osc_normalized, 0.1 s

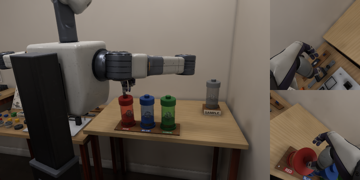R 409 -27 1047, 0 0 -100, 96 27 0, 64, tips 16 7 125, 25 86 126, 7 86 126, -10 40 64, -21 39 58. L 467 390 1092, 1 0 -100, -100 0 -1, 32, tips 15 -24 124, 24 -70 125, 6 -70 125, -10 -40 66, -22 -39 60. Base. Camera -494 -608 1391, 83 48 -30, 48 -87 -5

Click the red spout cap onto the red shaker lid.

[-0.002, 0.001, 0.061, 0.000, 0.000, 0.000, -0.66, -0.004, 0.018, 0.006, 0.000, 0.000, 0.000, 0.000, 0.000, 0.000, 0.000, 0.000, 0.000, -0.001, 0.001, 0.007, 0.000, 0.000, 0.000, 0.000, 0.000, 0.000, 0.35, 0.000, 0.000, 0.000, 0.000, 0.000, 0.000, 0.000, 0.000, 0.000, 0.000, 0.000, 0.000, 0.000, 0.000, 0.000, 0.000, 0.000, 0.000]
